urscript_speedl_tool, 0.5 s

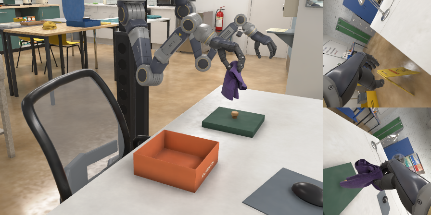R 274 282 1207, 23 90 -36, 97 -24 2, 10, tips 15 44 124, 21 72 125, 4 65 127, -13 63 121, -27 64 109. L 567 331 1763, 29 94 16, -79 14 59, 46, tips 15 -17 124, 21 -77 126, 4 -77 125, -13 -78 122, -28 -80 109. Base. Camera 504, 1 34 94, 100 -2 0

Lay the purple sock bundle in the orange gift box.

speedl(in_tool([-0.199, -0.114, 0.047, 0.06, -0.06, 0.27]), a=5) # right
rq_move(255) # right
set_thumb([0.000, 0.000, 0.000]) # right
set_index([0.000, 0.000, 0.000]) # right
set_middle([0.000, 0.000, 0.000]) # right
set_ring([0.000, 0.000, 0.000]) # right
set_little([0.000, 0.000, 0.000]) # right
speedl(in_tool([0.000, 0.000, 0.000, 0.00, 0.00, 0.00]), a=5) # left
rq_move(134) # left
set_thumb([0.000, 0.000, 0.000]) # left
set_index([0.000, 0.000, 0.000]) # left
set_middle([0.000, 0.000, 0.000]) # left
set_ring([0.000, 0.000, 0.000]) # left
set_little([0.000, 0.000, 0.000]) # left
set_base([0.000, 0.000, 0.000])
